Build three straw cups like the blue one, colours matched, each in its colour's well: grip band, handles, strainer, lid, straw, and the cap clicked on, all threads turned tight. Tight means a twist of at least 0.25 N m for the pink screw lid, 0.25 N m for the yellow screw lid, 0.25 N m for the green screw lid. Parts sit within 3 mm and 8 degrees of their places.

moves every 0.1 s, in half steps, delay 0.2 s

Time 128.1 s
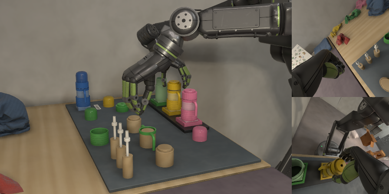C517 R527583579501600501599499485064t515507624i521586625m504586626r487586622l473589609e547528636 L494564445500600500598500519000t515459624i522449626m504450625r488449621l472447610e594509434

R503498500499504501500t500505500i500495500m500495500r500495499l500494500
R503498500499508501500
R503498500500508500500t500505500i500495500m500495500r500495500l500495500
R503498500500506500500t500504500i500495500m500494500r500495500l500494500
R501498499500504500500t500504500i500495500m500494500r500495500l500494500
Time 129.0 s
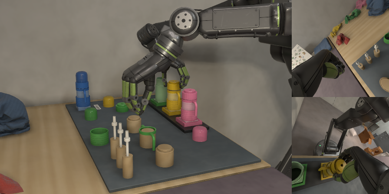C517 R527583579501600501597500478051t515512625i521578626m504577626r488576621l473577609e548527638 L494564445500600500598500519000t515459624i522449626m504450625r488449621l472447610e594509434

R503498500500508500500t504540488i499480495m500489497
R503498500500524500500t504539488i499476495m501485497r500497500l500498500
R504500498499544501500
R504500498499574501500m501484496
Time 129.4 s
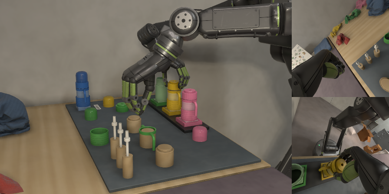C517 R527584579500600501596500473047t515517624i521579625m503579625r488573621l473575609e549527639 L494565445500600500598500519000t515459624i522449626m504450625r488449621l472447610e594509434

R504502498499598501500
R504504498499608501500
R501504499499608501500
R501504499499602501500
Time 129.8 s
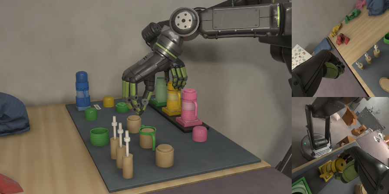C517 R527584579500600501570501429047t515516624i521578625m504578626r488570621l473573609e556525649 L494564445500600500598500519000t515459624i522449626m504450625r488449621l472447610e594509434

R501504499500596503500
R501504499501586501500
R501504499499572501500
R501504499499564501500
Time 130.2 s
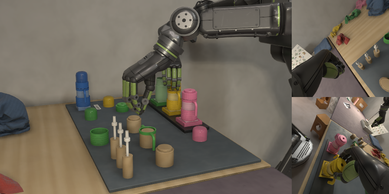C517 R527584579500600502500502400047t516516624i521578625m504578625r488570621l473573609e568516661 L494564445500600500598500519000t515459624i522449626m504450625r488449621l472447610e594509434

R501504499501562501500
R501504499501566501500
R501504499501568501500e504526498
R501504499500570503500e504546493
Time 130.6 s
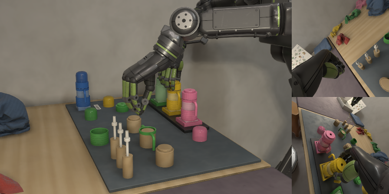C517 R527584578501600501451501413047t515516624i521578625m504578625r488570621l473573609e572512664 L494564445500600500598500519000t515459624i522449626m504450625r488449621l472447610e593509434

R500504500500584503500
R499504499500598503500
R499502499500570503500
R500502500501528501500
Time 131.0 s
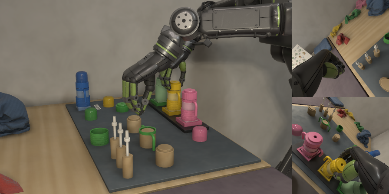C517 R527584578500600501413501451047t515516624i521578625m504578625r488570621l473573609e572520662 L494564445500600500598500519000t515459624i522449626m504450625r488449621l472447610e593509434

hold
hold
R503498500500500500500
hold
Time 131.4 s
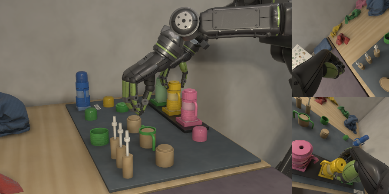C517 R527584578500600501402500481047t515516624i521578625m504578625r488570621l473573609e570529658 L494564445500600500598500519000t515459624i522449626m504450625r488449621l472447610e593509434

hold
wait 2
R500500500501496501500t501522496i499487498m501492499
R500502500501492501500t500502500i500499500m500499500
R500502500500492500500t500498500i500502500m500502500r500502500l500502500
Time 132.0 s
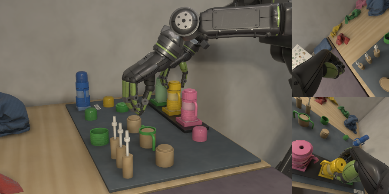C517 R527584578500600501402501480047t515516624i521578625m504578625r488570621l473573609e570529658 L494564445500600500598500519000t515459624i522449626m504450625r488449621l472447610e594509434

R501502501500490500500t500497500i500504500m500504500r500505500l500505500
R503500500500470500500t500491500i500509500m500509500r500513500l500513500
R503498500500448500500t500490500i500510500m500509500r500514500
R503496500501432499500t500495500i500503500m500504500l501507500
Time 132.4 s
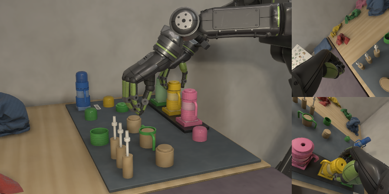C517 R527584578500600501406501467057t515511625i521583626m503583626r487576622l473579609e571525660 L494565445500600500598500519000t515459624i522449626m504450625r488449621l472447610e594509434

R504496501501426499500e501440517
R504496501499426499500t500502500l500501500
R501494501499432499500l499502500
R500496500499436499500
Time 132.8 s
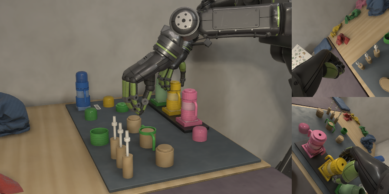C517 R528585579501600502431502428066t515506625i521587626m503587626r487586621l473586609e572516663 L494564445500600500598500519000t515459624i522449626m504450625r488449621l472447610e594509434

R500496500500434500500
R503496500500430500500e479508487
R504496498500426500500
R504496498499420499500
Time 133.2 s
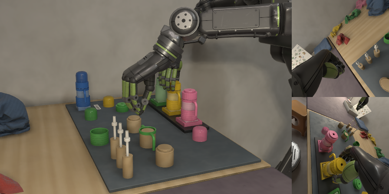C517 R527584579500600502474502404065t515507625i521586626m503587626r487586621l472589609e571513663 L494564445500600500598500519000t515459624i522449626m504450625r488449621l472447610e594509434

R505498497500408497500
R504496498501398499500
R503496500500392500500
R501498501500390500500
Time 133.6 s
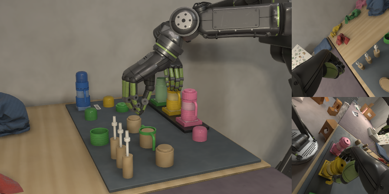C517 R527584579500600501537501407065t515507625i521586626m503587626r487586621l472589609e564519657 L494564445500600500598500519000t515459624i522449626m504450625r488449621l472447610e594509434

R501498501501390499500
R501498501503394500500
R501498501503430500500
R501498501503474500500
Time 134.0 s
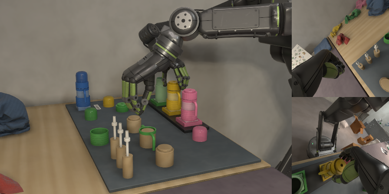C517 R527584579500600500593500464065t515507625i521586626m503587626r487586621l472589609e552528642 L494565445500600500598500519000t515459624i522449626m504450625r488449621l472447610e594509434

hold
hold
hold
hold
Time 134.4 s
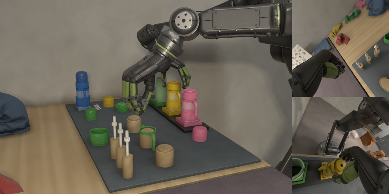C517 R527584579501600501599500484065t515507625i521586626m503587626r487586621l472589609e548529636 L494564445500600500598500519000t515459624i522449626m504450625r488449621l472447610e594509434

hold
R501498499500504500500t500505500i500496500m501495500r500495500l500495500
R503496500500508500500
R503498500500508500500i500496500m500495500r500495500l500496500
R503498500499506501500t500504500i500495500m500494500r500495500l500496500
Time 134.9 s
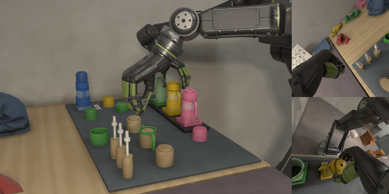C517 R527584579501600501598500482060t515509625i521584626m504584626r488584621l472585609e548529636 L494564445500600500598500519000t515459624i522449626m504450625r488449621l472447610e594509434

R503498500499504501500t500504500m500494500r500495500l500495500
R504498498500504500500t500504500i500495500m500494500r500495500
R504498498500504500500t500499500i500495500m500499500r500495500l500496500
R503498500500504500500t500501500i500499500m500498499r500495500l500495500
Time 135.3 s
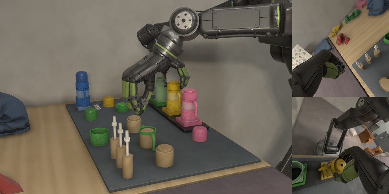C517 R527584579500600501597500477051t515512625i521579626m504578626r488577621l472579609e549529638 L494564445500600500598500519000t515459624i522449626m504450625r488449621l472447610e594509434

R503498500501506501500t501517498i500493499m500495498
R501498499501510501500t502533493i499486497m500491497e500496503
R501498499500530500500t504541488i499480495m500488497
R503500500500556500500i499479495
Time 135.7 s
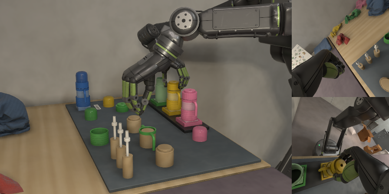C517 R527584579500600501597500474049t515514624i521577626m504577625r488572621l472574609e549529638 L494564445500600500598500519000t515459624i522449626m504450625r488449621l472447610e594509434

R504502501499582501500t504539487i499476494m501484496r500498500l500498500
R504502498499600501500t504539488
R504502498499608501500e555462568
R503504497500608503500
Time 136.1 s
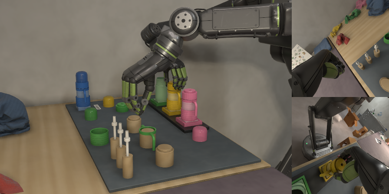C517 R527584579500600501573501432047t515516624i521578625m504577625r488571621l472573609e554527646 L494564445500600500598500519000t515459624i522449626m504450625r488449621l472447610e594509434

R501504499500600503500
R501504499499588501500
R501504499499576501500
R501502499499558501500
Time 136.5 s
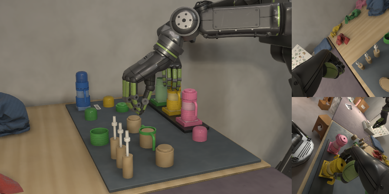C517 R527584579500600502505502400047t515516624i521578625m504577625r488570621l472572609e566518659 L494564445500600500598500519000t515459624i522449626m504450625r488449621l472447610e594509434

R501502499499544501500
R501502499501540501500
R501502499501538501500
R501502499499538501500
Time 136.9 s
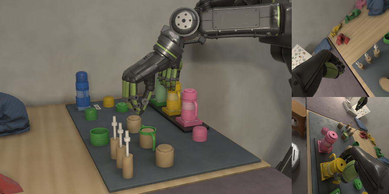C517 R527584579500600501463501407047t515516624i521577625m504577625r488570621l472572609e571513663 L494564445500600500598500519000t515459624i522449626m504450625r488449621l472447610e593509434

R501502499499540501500
R501502499501540501500
R501502499501538501500
R501502499501540501500
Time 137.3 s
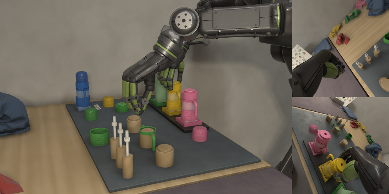C517 R527584578500600501435501424047t515516624i521577625m504577625r488570621l472572609e572513664 L494564445500600500598500519000t515459624i522449626m504450625r488449621l472447610e593509434

R500502500501540501500
R499502499501540501500
R499502499501540501500
R500502500500540503500t509540487i499478495
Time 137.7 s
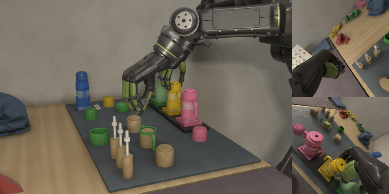C517 R527584578501600501418501443047t512516624i521577625m504577626r488570621l472572609e571515663 L494564445500600500598500519000t515459624i522449626m504450625r488449621l472447610e593509434

R499502501500536503500
R501498501500498500500t514540487m499484496r500494499
R501498501
Rt515541487
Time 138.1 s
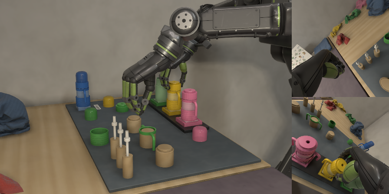C517 R527584578500600500407500463047t508515624i522576625m505578626r487571622l472572609e570521660 L494564445500600500598500519000t515459624i522449626m504450625r488449621l472447610e593509434

Rr500499500
hold
Rt513541487r500501500
hold
Rr500499499
Rt506522496i499489498m500492498r500499500
R503496500t499500500i500500501m500500501
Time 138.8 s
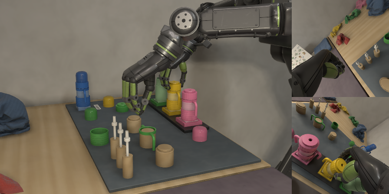C517 R527584578500600501410501457047t513515624i522576625m504577626r487569621l472572609e570519661 L494564445500600500598500519000t515459624i522449626m504450625r488449621l472447610e594509434

Rt499498500i500502500m500502500r500502500l500502500
R501494499t499496500i500504500m500504500r500505500l500505500
R501484499t501490499i500510499m500510499r500515500l500515500
R503464500t502491499m500508499l501512500
R503442500t502497500i499504500m500503499r501511500
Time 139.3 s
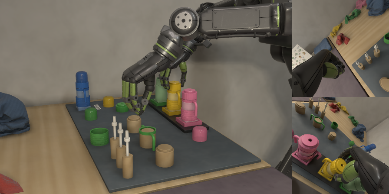C517 R527584578500600501410501457053t512512624i522579626m504580626r487571622l472574609e570520661 L494564445500600500598500519000t515459624i522449626m504450625r488449621l472447610e594509434

R504424498t502502501m500499500r501504500l500503500
R503424500l500502500
R503440500i500499500m500499500
R504462498
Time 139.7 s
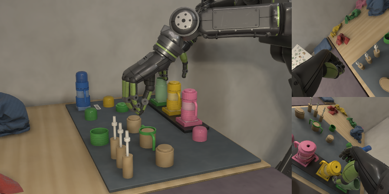C517 R527573578500600500409500458066t514506624i521587625m504587625r488586622l473587609e570515662 L494564445500600500598500519000t515459624i522449626m504450625r488449621l472447610e594509434

Rt500501500
hold
R501498499
hold
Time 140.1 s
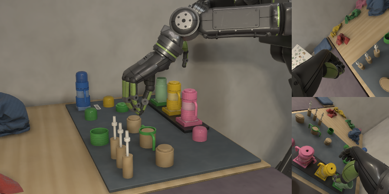C517 R527564578500600501409501458063t515508625i521586625m504586625r488586622l473588609e570512663 L494564445500600500598500519000t515459624i522449626m504450625r488449621l472447610e594509434

B504500500
R503498500 B513501501
B523502502
B527502503
B521501502
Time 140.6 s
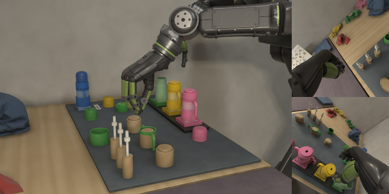C517 R526564577500600501409500458063t515508625i521586625m504586625r488586622l473588609e568512662 L493564444500600500598500519000t515459624i522449626m504450625r488449621l472447610e591509433

hold
hold
hold
hold
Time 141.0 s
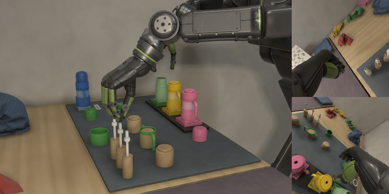C517 R515565572501600501410502457063t515508625i521586625m504586625r488586622l473588609e559512658 L483566438501600500598499519000t515459624i522449626m504450625r488449621l472447610e584509429

hold
hold
hold
hold
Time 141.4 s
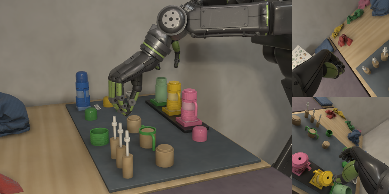C517 R518564573500600501410500457063t515508625i521586625m504586625r488586622l473588609e560512658 L486564440500600500598500519000t515459624i522449626m504450625r488449621l472447610e585509430

hold
hold
L503498500
hold
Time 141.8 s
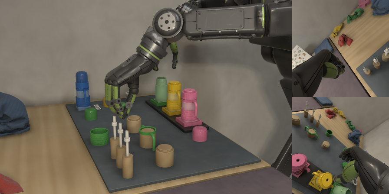C517 R517564573500600501410501457063t515508625i521586625m504586625r488586622l473588609e560512658 L485565440500600500598500519000t515459624i522449626m504450625r488449621l472447610e585509430

hold
R501498499
hold
hold
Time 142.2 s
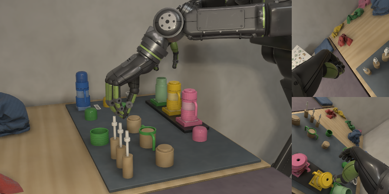C517 R517564573500600501410501457063t515508625i521586625m504586625r488586622l473588609e560512658 L485565440500600500598500519000t515459624i522449626m504450625r488449621l472447610e585509430

hold
R489496485t500495500i500505500m500505500r500505500l500504499 L502490513500502500500t500498499i499502499m500499500r500499500l500499500
R471496466 L499484528500504500500t500505500i500491502m500492501r499492501l500494500
R454506446500498500500l500503499 L493494553500508500500t500513500i500487500m500484500r500486500l500488500
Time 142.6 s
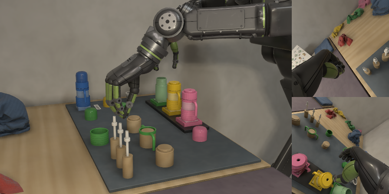C517 R518564573500600501410500457063t515508625i521586625m504586625r488586622l473588609e560512658 L485565440500600500598500519000t515459624i522449626m504450625r488449621l472447610e585509430

R441520431500496500500m500501500 L490512571500510500500t500516500i500489499m500488499r500484500l500485500
R435530426 L491528583500512500500i500488499m500489500l501491500
R433534424500498503500 L492538584500514500500i500493499l500493500
R436536424500496503500 L493544577501514501500
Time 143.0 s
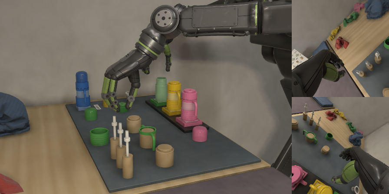C517 R508566562501600500410501456072t515503625i521590625m504590625r488591622l473592608e550526647 L484564450500600500599500514017t515469624i521438626m504437625r487436622l472436610e582509433

R438538426499496501500 L494544564501512501500
R438538426499496501500e466526418 L497540543500508500500
R435540426e467520417 L500532521499504501500
R435542426500496503500 L502516507
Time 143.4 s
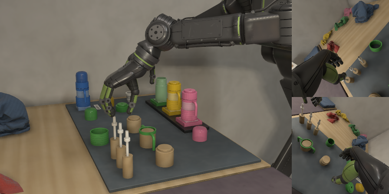C517 R491576543501600500412501453073t515503625i521590625m504590625r488591622l472592608e538538624 L481575469500600500600500503029t515475624i521432625m504431625r487431622l472429610e576515441

R435544426 L504504501
R435544429497498503500
R436548430497496503500
R441550434
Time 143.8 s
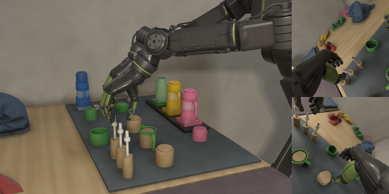C517 R476586527501600501413501451073t515503625i521591625m504590625r488591622l472592608e533542605 L481579470500600500600500502029t515476624i521432625m504431625r487431622l472429610e576516441

R446550441499498501500
R459542456
R474532475
R488518492
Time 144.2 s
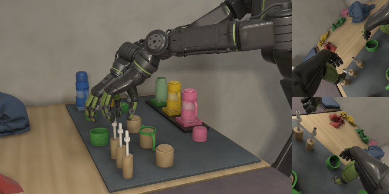C517 R465596514501600500414501449073t515503625i521591625m504590625r488591622l472592608e531542589 L481579470500600500600500502029t515476624i521432625m504431625r487431622l472429610e576516441

R499504501500500503500
hold
hold
R501498501
